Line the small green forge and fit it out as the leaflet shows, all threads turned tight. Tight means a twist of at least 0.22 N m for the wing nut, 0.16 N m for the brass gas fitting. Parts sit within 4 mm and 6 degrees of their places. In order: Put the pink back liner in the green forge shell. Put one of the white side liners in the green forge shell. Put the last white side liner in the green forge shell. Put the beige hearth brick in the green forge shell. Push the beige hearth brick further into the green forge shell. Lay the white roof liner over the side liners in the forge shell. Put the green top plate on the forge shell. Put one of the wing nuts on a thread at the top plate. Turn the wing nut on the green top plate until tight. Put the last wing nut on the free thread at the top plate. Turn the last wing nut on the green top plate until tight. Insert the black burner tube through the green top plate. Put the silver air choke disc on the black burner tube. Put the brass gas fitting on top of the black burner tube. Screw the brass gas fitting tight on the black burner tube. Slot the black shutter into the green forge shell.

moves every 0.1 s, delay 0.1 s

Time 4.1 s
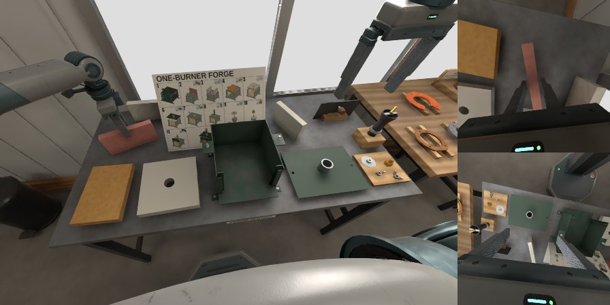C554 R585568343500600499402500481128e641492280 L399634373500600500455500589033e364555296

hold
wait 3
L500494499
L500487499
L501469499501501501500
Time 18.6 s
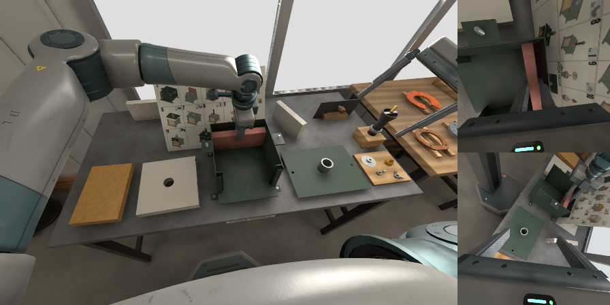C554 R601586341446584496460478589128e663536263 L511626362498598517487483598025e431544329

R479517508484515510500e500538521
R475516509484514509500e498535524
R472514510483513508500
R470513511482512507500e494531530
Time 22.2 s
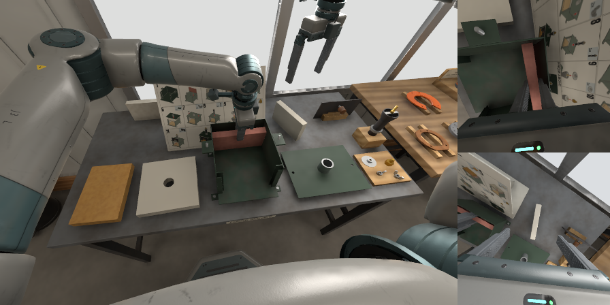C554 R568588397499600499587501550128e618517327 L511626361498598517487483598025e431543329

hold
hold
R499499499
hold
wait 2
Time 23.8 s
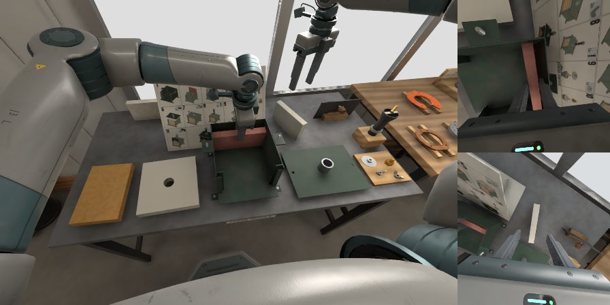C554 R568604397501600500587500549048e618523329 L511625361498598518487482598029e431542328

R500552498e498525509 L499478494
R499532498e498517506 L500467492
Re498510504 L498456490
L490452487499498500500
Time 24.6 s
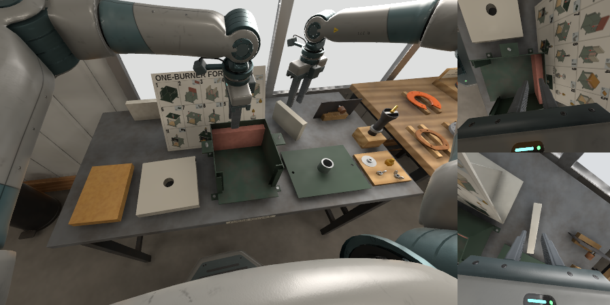C554 R568618397500600500587500549040e618529331 L500601353498599516480484597029e419527324

L432476463497490499500e435485476
L430480462496490500500e435487472
L430482461496490500500e435490468
L429485461496490500500e434494464
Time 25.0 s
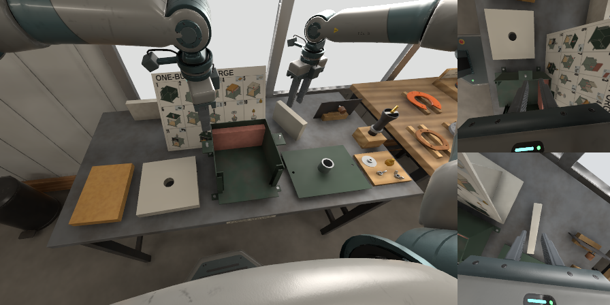C554 R568618397500600500587500549040e618529331 L478593341497599513469487594029e396522315

L428488461496490499500e434498459
L428491461496490499500e434501454
L428493461496490499500
L428495460496491500500
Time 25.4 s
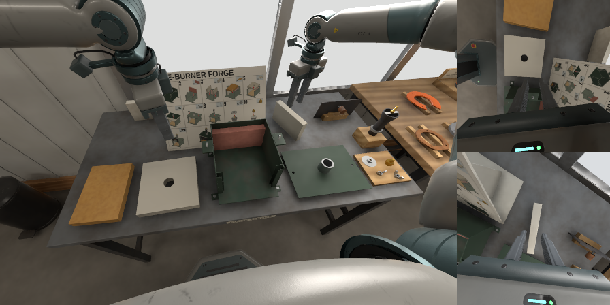C554 R568618397500600500587500549040e618529331 L454590328498600509458491590029e374521300

L428496460497491500500
L428499460497490499500
L428501461497490499500e446516429
L428504461496490499500
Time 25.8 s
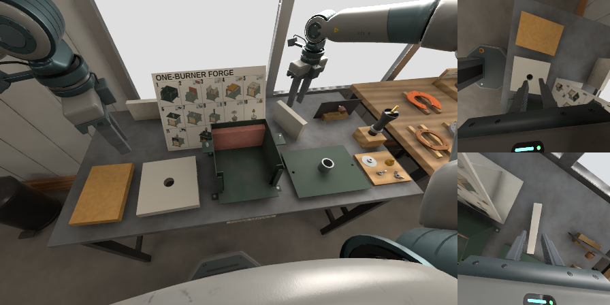C554 R568618397500600500587500549040e618529331 L430589315498600506448494585029e353526278

L429506462496490499500
L433510463497491499500
L437512465497491499500
L447513470498492499500
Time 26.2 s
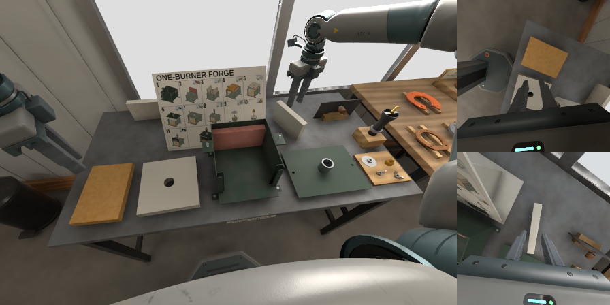C554 R568618397501600500587500549040e619529331 L407592304500600502439498579029e340535251

L458511476498494500500
L474507485
L488503493499498501500
hold
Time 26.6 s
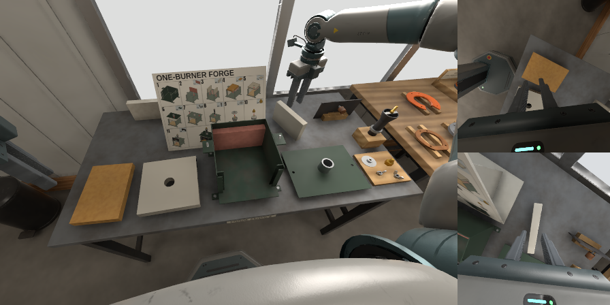C554 R568618397501600500587500549040e619529332 L396595298501600501435500576029e336540238

L500500499
hold
hold
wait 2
R502499499 L502499500
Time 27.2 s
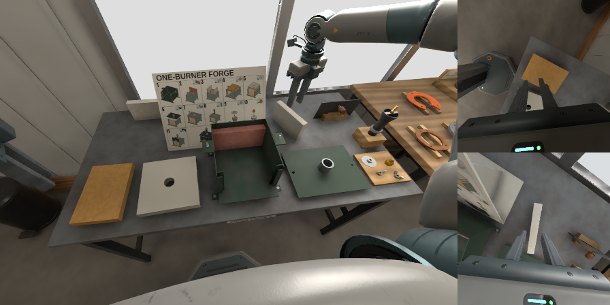C554 R568618397501600500587500549040e618529332 L396595297500600500434500576029e336540238

hold
hold
hold
hold
R500511499
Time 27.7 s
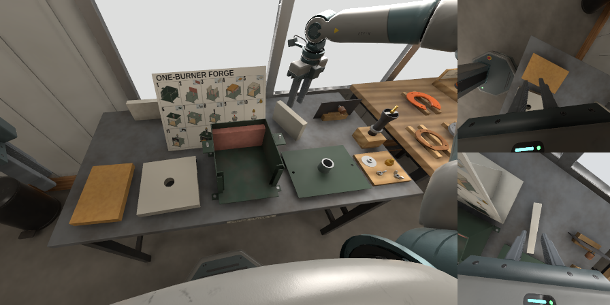C554 R569618397501600500587500549040e619529331 L396595298500600500434500576029e336540238

R501523499
R501530499
R501529499
R501527499
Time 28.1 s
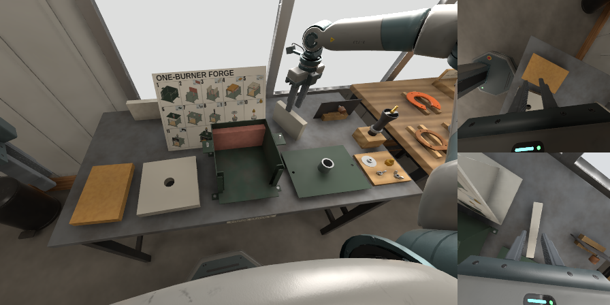C554 R569627397501600500587500549040e618533333 L396595298500600500434500576029e336540238

R501524499e495510505
R500516499
R500508499
hold
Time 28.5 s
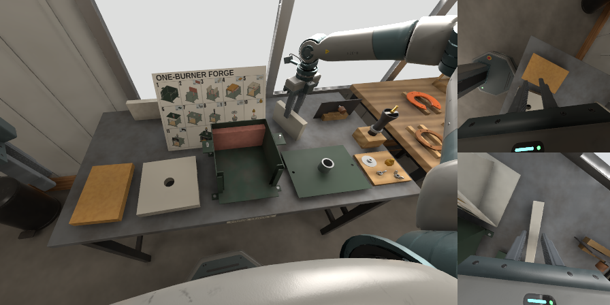C554 R569633397501600500587500549040e617536334 L396595298500600500434500576029e336540238

hold
hold
R500499499500500501460
hold
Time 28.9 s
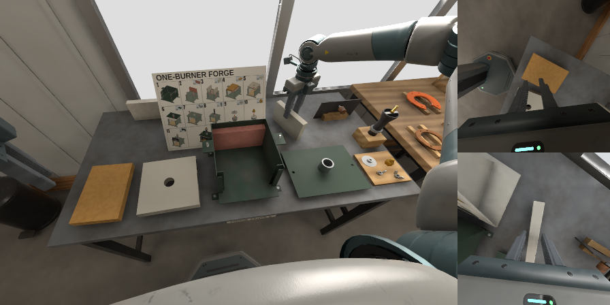C554 R569633397500600500587500549024e617536334 L396595298500600500434500576029e336540238

hold
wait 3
R501494499
R500487498
R496472493501502499500
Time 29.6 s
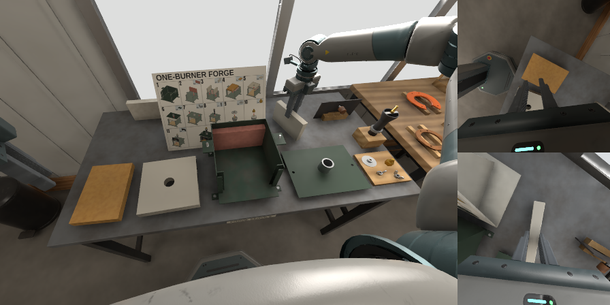C554 R569633397500600500587500549024e618535333 L396595298500600500434500576029e336540238

R490458486501504498500
R484444478502506497500
R480435472501508497500e499462490
R477431468501509496500
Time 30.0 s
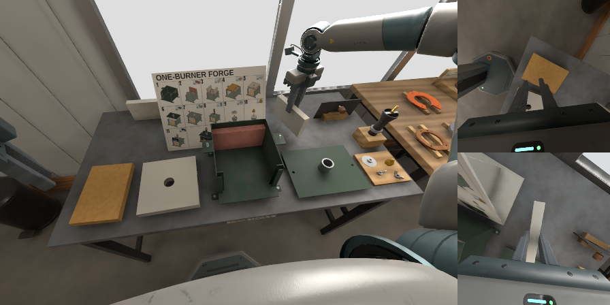C554 R565619392502600502589497545024e619526330 L396595298500600500434500576029e336540238

R475432464501509496500
R472435460501509496500
R469439456501509496500
R465446450501509496500e482460493
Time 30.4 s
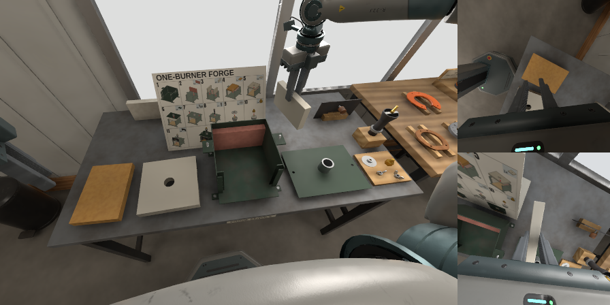C554 R557597381507600503593493535024e618513326 L396595298500600500434500576029e336540238

R461454446500509496500e477460494
R457468441500509496500e472463497
R455482438500509496500e467468501
R456498438500509496500
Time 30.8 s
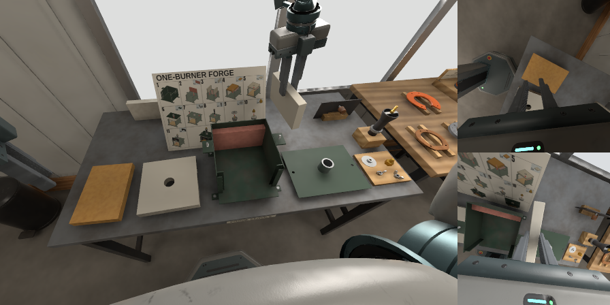C554 R543582363512599503596488525024e610500324 L396595298500600500434500576029e336540239

R459510442500508496500
R466518451500507497500
R473519461500506498500
R484514476
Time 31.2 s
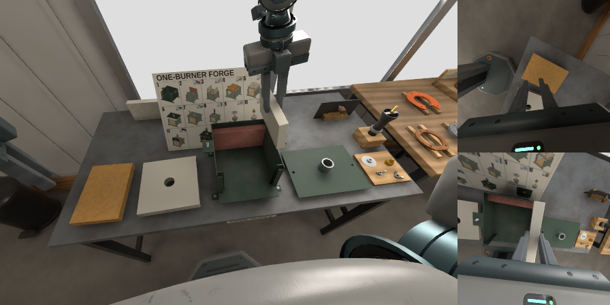C554 R530585345517598503597483516024e598494327 L396595298500600500434500576029e336540239

hold
R499502495
hold
hold
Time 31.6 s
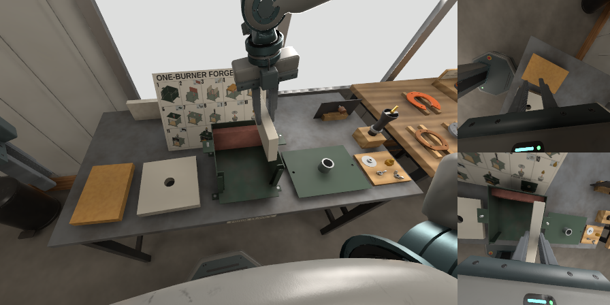C554 R527588341517598502598482513024e595494328 L396595298500600500434500576029e336540239

hold
R501512499
R501526499e493511510
R502538499e491516514
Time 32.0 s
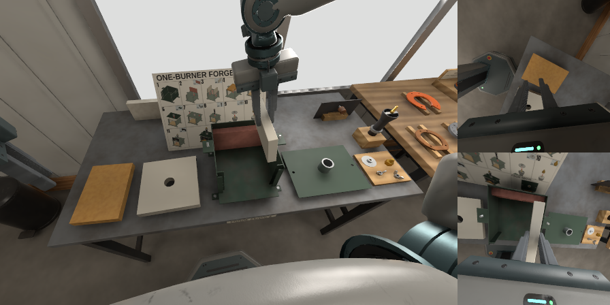C554 R527592340518598502598482513024e594496330 L396595298500600501434500576029e336540239

R502540500
R502541499
R501540500
R501540501
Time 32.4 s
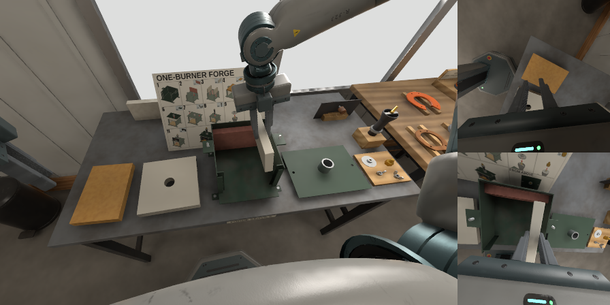C554 R527606341518598502598482513024e592503335 L396595298500600500434500576029e336540239

R501540502
R501540502e488523514
R502539502e489524513
R506529502e500526510
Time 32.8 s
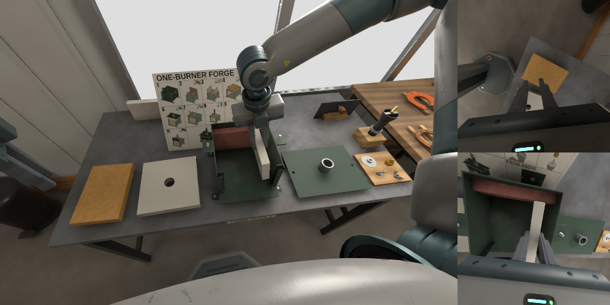C554 R527620342518598502597482513024e588510340 L396595298500600500434500576029e336540238

R512518501e514528506
R517508502e521521501
R519504502500500500500e520513498
R514502501
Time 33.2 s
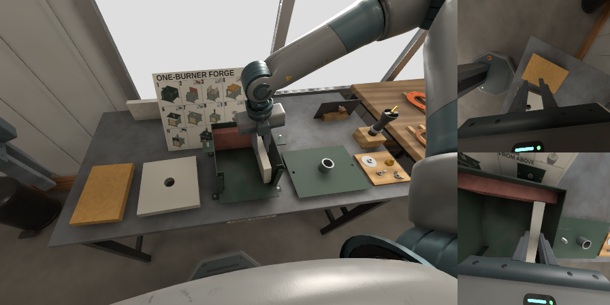C554 R531626342517598502598482513024e594518341 L396595298500600500434500576029e336540238

R508502500
R503501499
hold
hold
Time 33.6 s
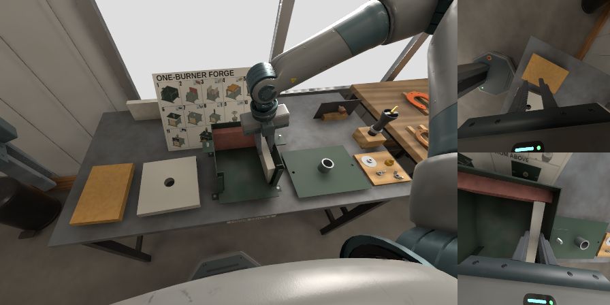C554 R533626343518598502597482513024e596519340 L396596298500600500434500576029e336540238

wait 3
R501500499
hold
hold
R501500499501500500510
R501500499500500500505
hold
R502500500500500500500
